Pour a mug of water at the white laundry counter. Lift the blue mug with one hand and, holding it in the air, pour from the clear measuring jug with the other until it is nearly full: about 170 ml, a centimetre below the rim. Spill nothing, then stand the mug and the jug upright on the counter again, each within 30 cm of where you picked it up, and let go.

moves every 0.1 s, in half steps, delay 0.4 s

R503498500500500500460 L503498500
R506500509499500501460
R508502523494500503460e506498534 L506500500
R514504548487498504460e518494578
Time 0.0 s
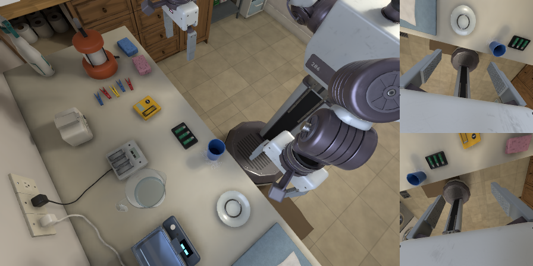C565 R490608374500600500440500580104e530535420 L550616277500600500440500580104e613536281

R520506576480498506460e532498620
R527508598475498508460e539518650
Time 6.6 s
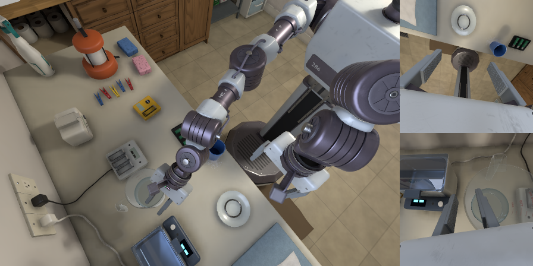C565 R473658257451571449423492563038e539599348 L551616276500600500440500580104e613536281

R506496509500500500462
hold
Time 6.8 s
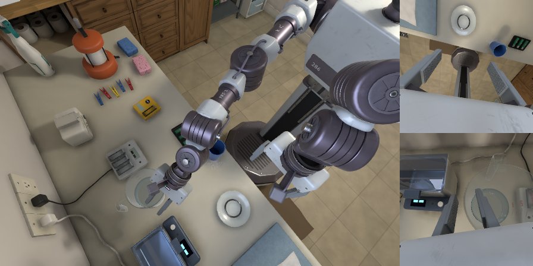C565 R473659257451570449423492563038e540599348 L551616276500600500440500580104e613536281

hold
hold
hold
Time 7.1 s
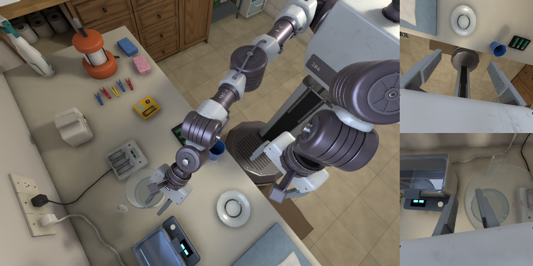C565 R473659257451570449423492563038e540599348 L551616276500600500440500580104e613536281

hold
hold
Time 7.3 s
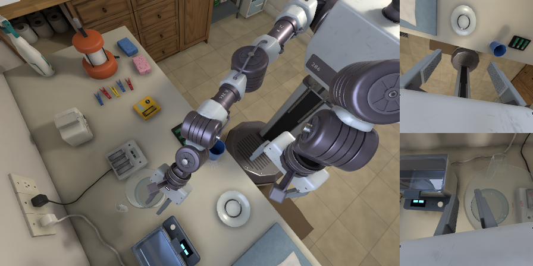C565 R473658257451571449423492563026e541599347 L551616276500600500440500580104e613536281

hold
hold
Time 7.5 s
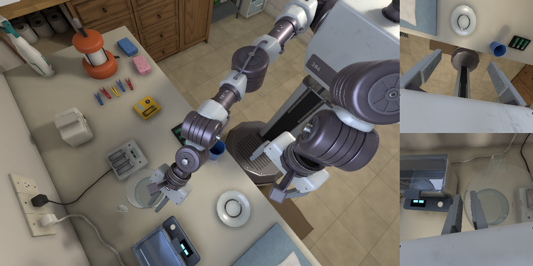C565 R473658257451571449423492563010e540599348 L551616276500600500440500580104e613536281

hold
hold
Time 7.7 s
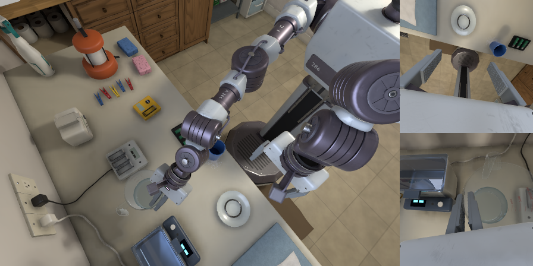C565 R473658257451571449423493563008e540599347 L551616276500600500440500580104e613536281

R510486510
R516476513
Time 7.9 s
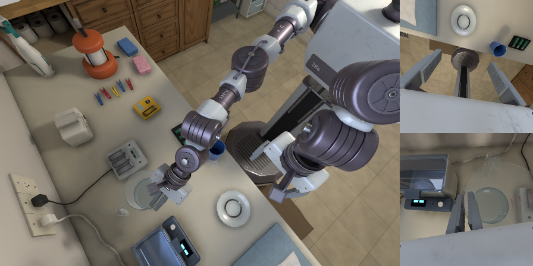C565 R473659257452571449423493563008e540599348 L551616276500600500440500580104e613536281

R527470524500498503500
R541472535500496503500
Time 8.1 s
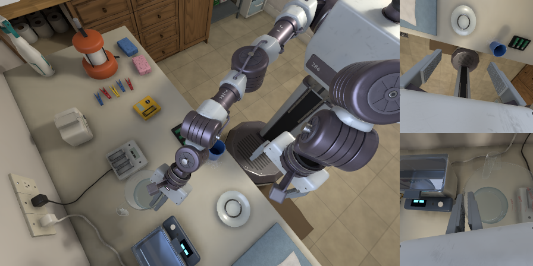C565 R473659257452571448423493563008e540599348 L551616276500600500440500580104e613536281

R551474543501492501500e445496563
R558480541500480500500e452494565
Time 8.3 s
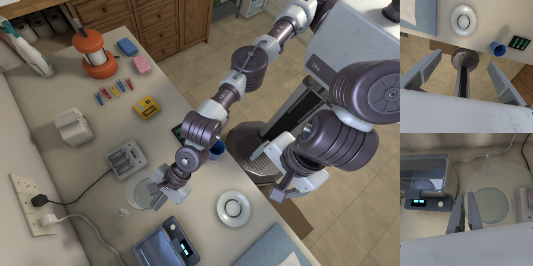C565 R474658257452571449423493563008e537598351 L551616276500600500440500580104e613536281

R561488541500470500500
R561494541501462501500
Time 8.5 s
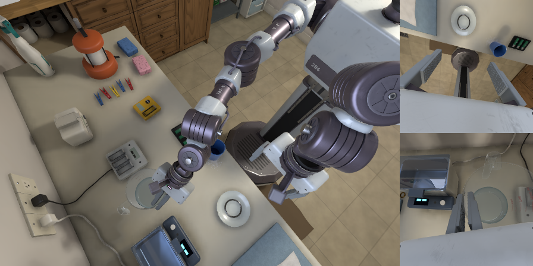C565 R476655259451571449422492563008e530598358 L550616276500600500440500580104e613536281

R558496538501460501500
R555494536500458503500
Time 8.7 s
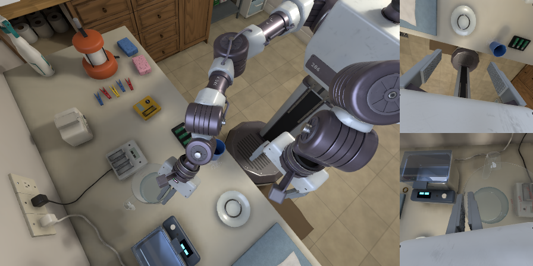C565 R482653263453571447420493560008e525598365 L550616276500600500440500580104e613537281

R554494534500458503500
R549494533501458501500
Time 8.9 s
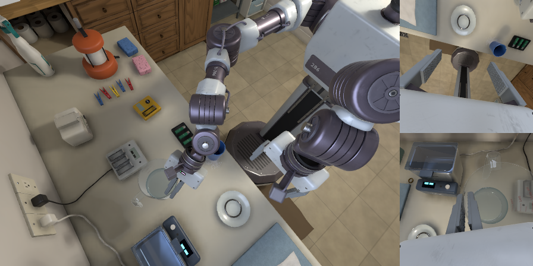C565 R488653267460571442414493551008e520599373 L551616276500600500440500580104e613536281

R548494531501460501500
R545494528500460503500
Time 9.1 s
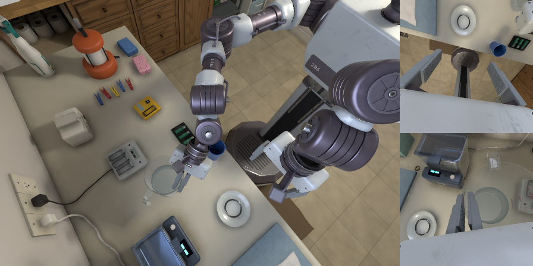C565 R493653271468571437408493538008e517599380 L550616276500600500440500580104e613536281

R544494527499460501500e491496528
R540494526499458501500e493492521
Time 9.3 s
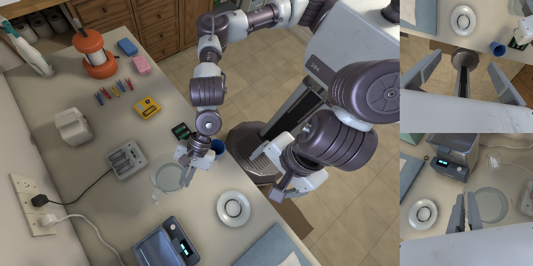C565 R498653274477570433403493525008e515600386 L550616276500600500440500580104e613536281

R537494526500460503500e496490518
R535494524500460503500
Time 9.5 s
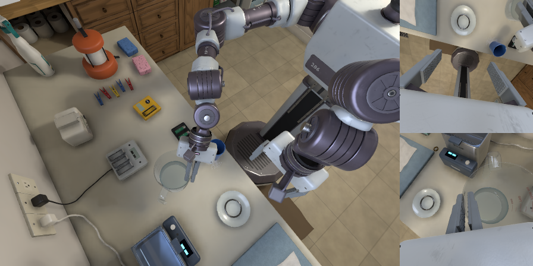C565 R503653277487571430401493511008e513600390 L550616276500600500440500580104e613536281

R532492521500460503500
R532494518500460503500
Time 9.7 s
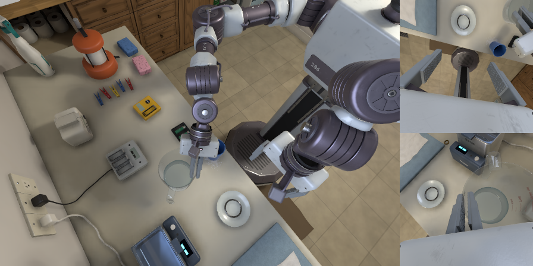C565 R507653280497570429400493497008e512600393 L550616276500600500440500580104e613536281

R530496516500460503500
R527496513500460503500
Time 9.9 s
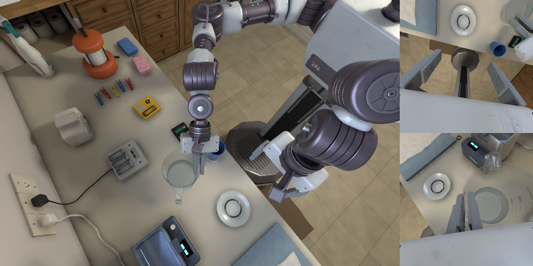C565 R510653282507570429402493483008e512599395 L550616276500600500440500580104e613536281

R524496513500460503500
R521494510499462504500
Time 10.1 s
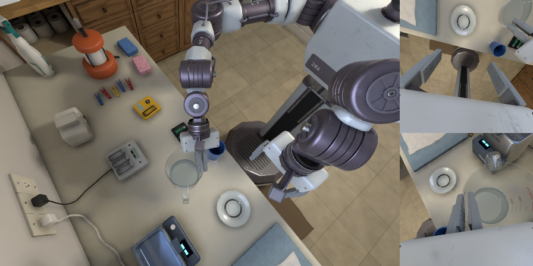C565 R513653284518570431405493469008e512598395 L550616276500600500440500580104e613536281

R520496509500462503500
R516496507500462503500
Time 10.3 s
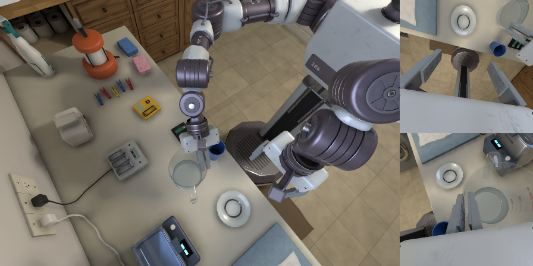C565 R516653286527570434411493456008e512597393 L550616276500600500440500580104e613536281

R516496507500460503500
R514496503499462504500
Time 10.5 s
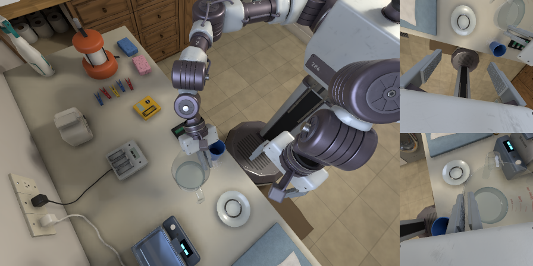C565 R518653287537570439418493443008e513595389 L550616276500600500440500580104e613536281

R516494499499466504500
R513494496497476503500
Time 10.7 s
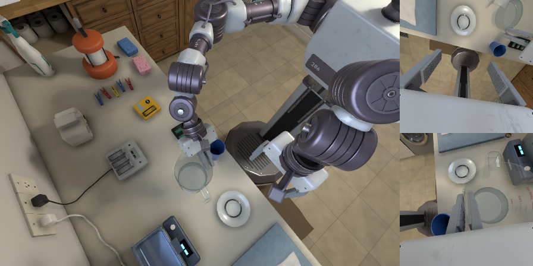C565 R520653287545570444426494433008e515592383 L550616276500600500440500580104e613536281

R513494496499484501500
R508496500497492503500
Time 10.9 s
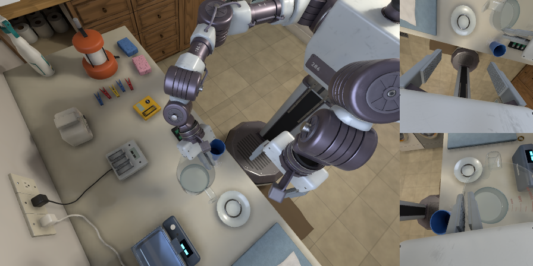C565 R521653288552570451437494423008e518589376 L550616276500600500440500580104e613536281

hold
hold
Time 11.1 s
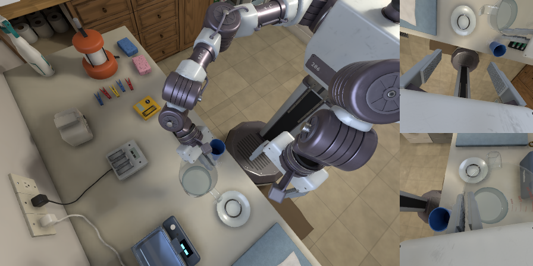C565 R522653287557570457446493416008e522587369 L550616276500600500440500580104e613536281

hold
R503496503
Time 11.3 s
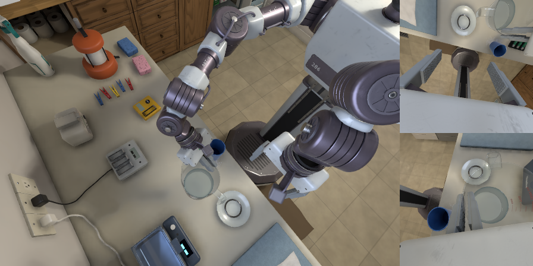C565 R523653287559570460450493414008e524586366 L551616276500600500440500580104e613536281

hold
hold
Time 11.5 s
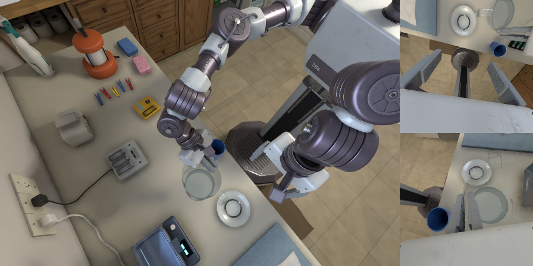C565 R523653287558571460450492414008e524586366 L551616276500600500440500580104e613536281

hold
hold
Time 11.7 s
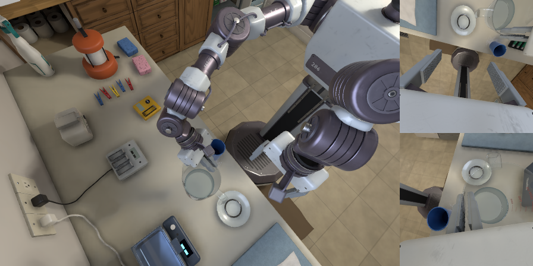C565 R523653287559570460450492414008e524586366 L550616276500600500440500580104e613536281

R504494504
hold
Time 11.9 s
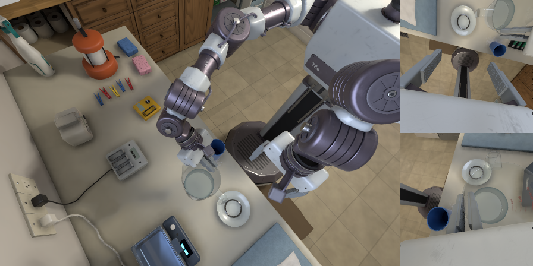C565 R523653287559571460450492414008e524586366 L550616276500600500440500580104e613536281

hold
hold
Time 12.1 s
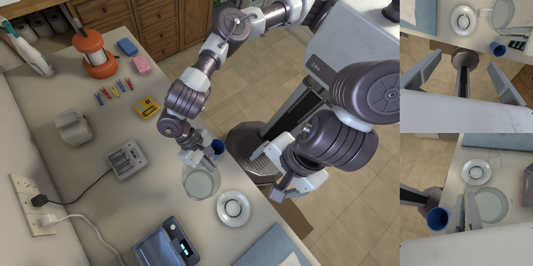C565 R523653286559571460450492414008e524586366 L551616276500600500440500580104e613536281

R504504504
R504512504
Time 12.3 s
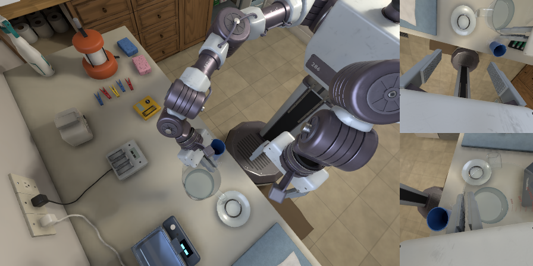C565 R523653287559571460450492414008e524586366 L550616276500600500440500580104e613536281

R504520504
R503520503
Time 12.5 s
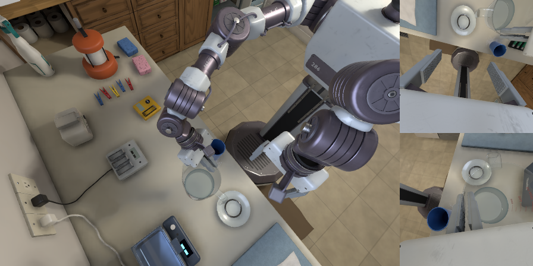C565 R523653287559571460450492414008e524586366 L550616276500600500440500580104e613536281

R503516503
R503508503
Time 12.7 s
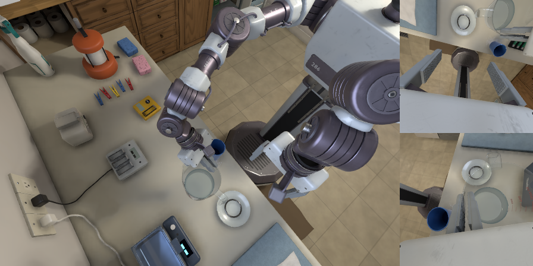C565 R523654287558571460450492414008e524587366 L551616276500600500440500580104e613536281

hold
hold
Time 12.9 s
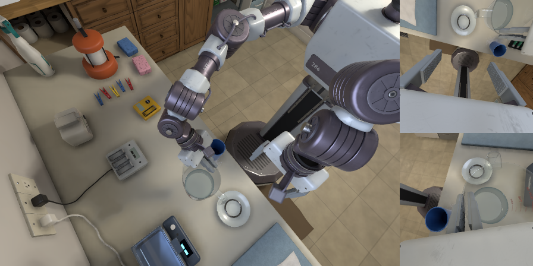C565 R523656287559570460450492414008e524589366 L550616276500600500440500580104e613536281

hold
hold
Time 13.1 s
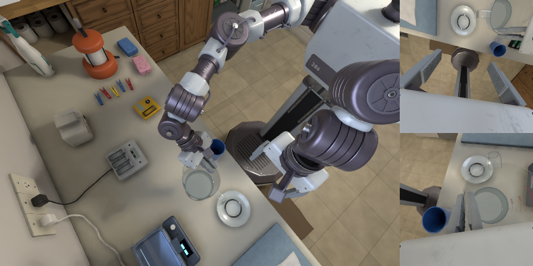C565 R523658287559570460450492414008e524590366 L550616276500600500440500580104e613536281

R503500503500500500540 L500504497497504503460
R503500503500500500540 L499508490496508507460
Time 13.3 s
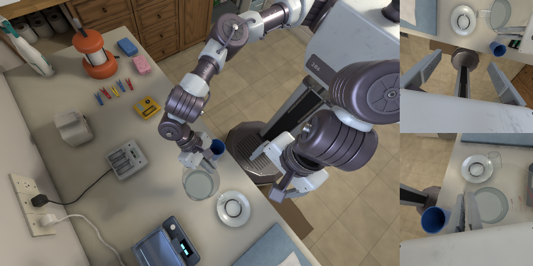C565 R523658287558571460450492414008e524590366 L551616276500600500440500580104e613536281

R504500504500500500540 L494516480491514514460
R504498504499500501540 L490522470489520520460
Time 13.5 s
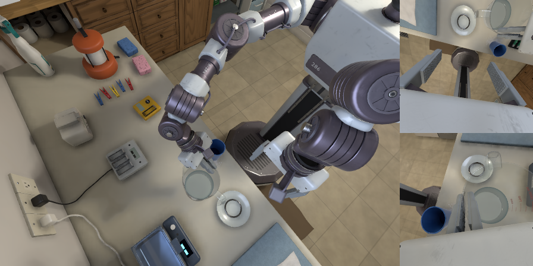C565 R523658287558571460450492414008e524590366 L551616276500600500440500580104e613536281

R506500503500500500540 L486526466487526524460
R504498504500502500540 L485526467487528527462
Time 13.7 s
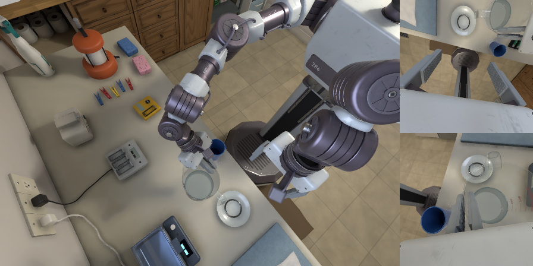C565 R523659287559571460450492414014e525590365 L550616276499600499441500581102e614536279

R504494504500500500540 L483524472487526527500
R499484507500500500540 L485524473489526528500
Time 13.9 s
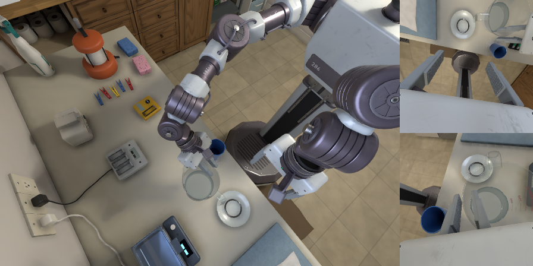C565 R523658287559570460450492414031e524590365 L549618273494600496446500584086e617538276

R496472510500500500535 L485522476490526530500
R491462514 L483522477490528530500
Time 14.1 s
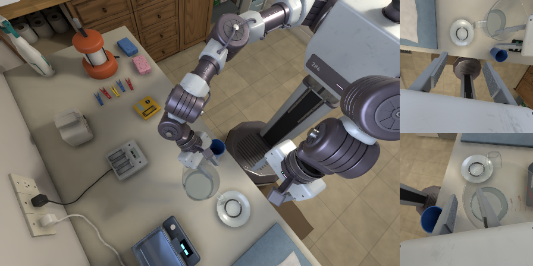C565 R523659287559570460450492414049e524590365 L548621269485599492454500589068e621539271

R490456516 L483522480493528530500
R489454517 L483522483494528528500e543542458
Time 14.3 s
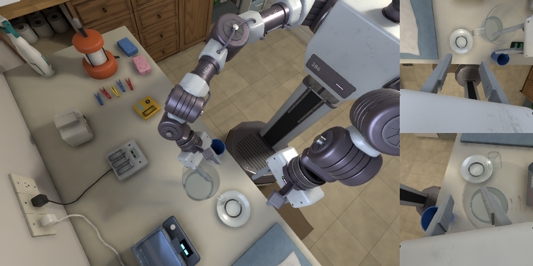C565 R523658287559570460450492414067e524589365 L546624266475596490462500593050e625542267

R489456520 L483520486496526530500e544546459
R489458525 L483520489497526531500e543552461
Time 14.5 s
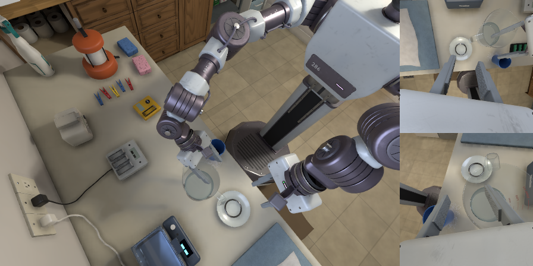C565 R522655287558570460450492414085e524587366 L544626264464593490471500596044e630545262

R489464534501502499500 L484518490498526530500e544560459
R486470540 L487516493498528530500e540564463
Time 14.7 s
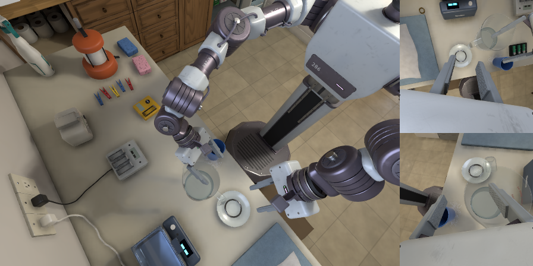C565 R520651289558570460450492414098e523584367 L542629262454589491481500598044e635549257

R489482545501504496500 L484516496501528530500e538564468
R489490548501504496500 L484516499503526531500
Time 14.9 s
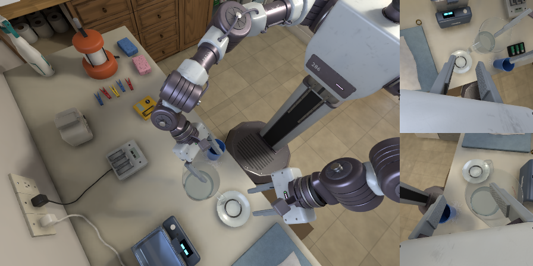C565 R519646290558571460450492414098e523581369 L540631260445583495490500599044e640554253

R491500551501504496500 L486516500504526530500
R493506552501504496500 L487514501507526530500
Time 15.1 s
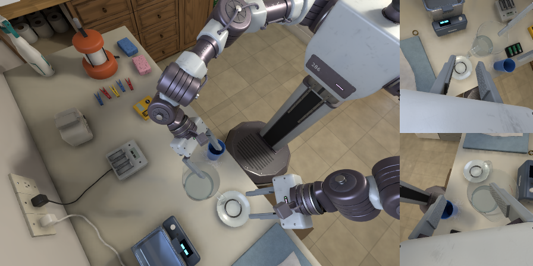C565 R517643293558571460449493414098e521579372 L539633259437577500499500600044e645560250

R496512552 L487512504507528530500
R496514549501502496500 L489512506507528530500
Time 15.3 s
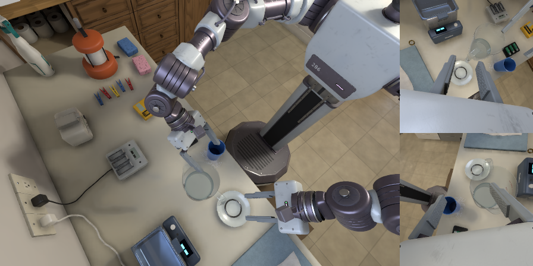C565 R516641297559570459448494415098e519578376 L537635258429570507509500600044e648566247

R497518548501502496500 L490512507510528530500
R498520547501504496500 L491512508511526528500
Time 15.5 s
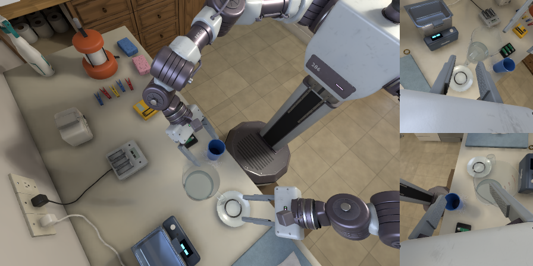C565 R514641302559570459447495416098e517579382 L535637258423563514518500598044e651572245

R500524545 L493512510513526527500
R498526544500504497500 L493510513513526527500
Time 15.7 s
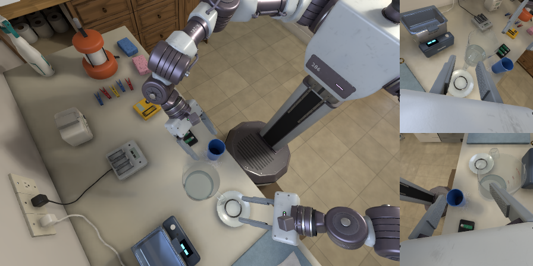C565 R514643307559569458446496416098e515580387 L534638258419554523528500596044e653578243

R501530538501502496500 L491510514514526525500
R503534534501504496500 L493510516515526527500
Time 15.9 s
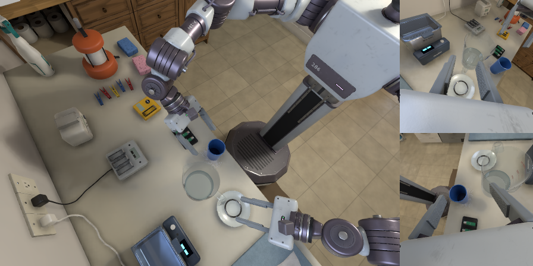C565 R513645311560568458445497417098e513581391 L533639258417545533537500593044e653584243

R507536524 L494508514515524524500
R508534517501502499500 L499508513514522520500
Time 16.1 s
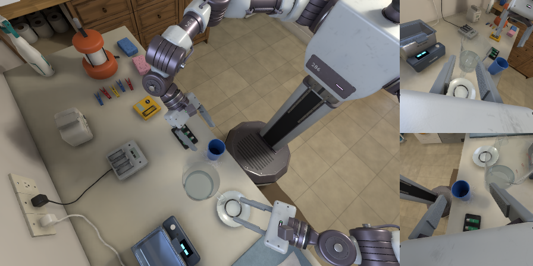C565 R513648315560568458444498417098e512583396 L532641259417536542545499589044e651590243

R508524509 L500502511510516513500
R508514503 L500502508507510507500
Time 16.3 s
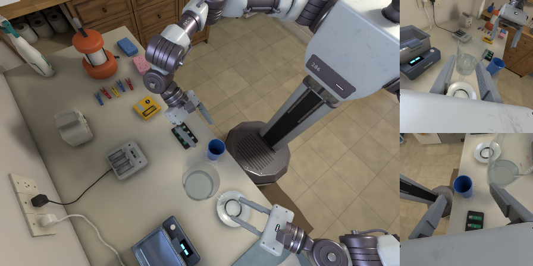C565 R512651319560567457443499418098e511586399 L531642260418526551553500585044e648597243

L501498507504504504500
hold
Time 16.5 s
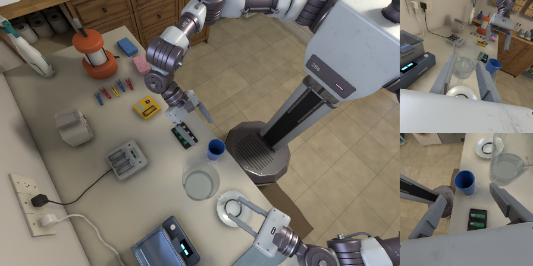C565 R513655321560567457442499418098e511588401 L531643261421517559560500580044e644604244

R501498501
hold
